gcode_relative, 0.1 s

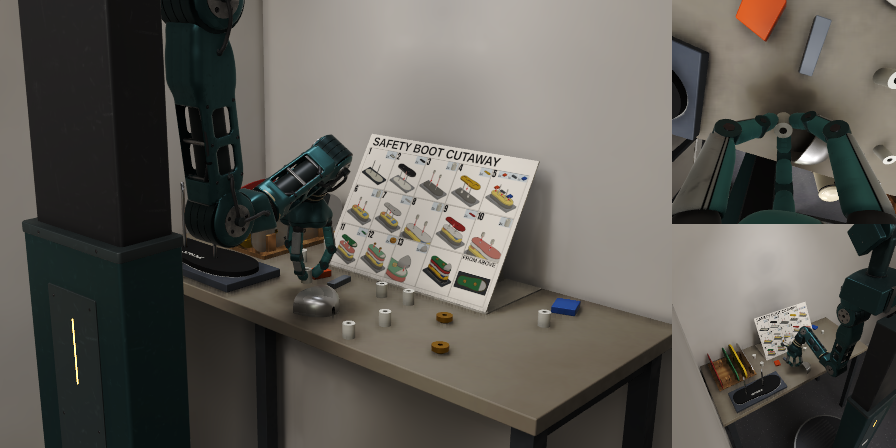R 374 59 113, 0 0 -100, -17 -99 0, 16, tips 0 -17 152, 14 8 152, -14 8 152. Base. Camera -824 -1047 662, 73 63 -27, 65 -76 0

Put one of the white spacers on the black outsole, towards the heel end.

G91 G1 X2.6 Y13.6 Z12.1 A0.5 B0.0 C1.4 S1.4
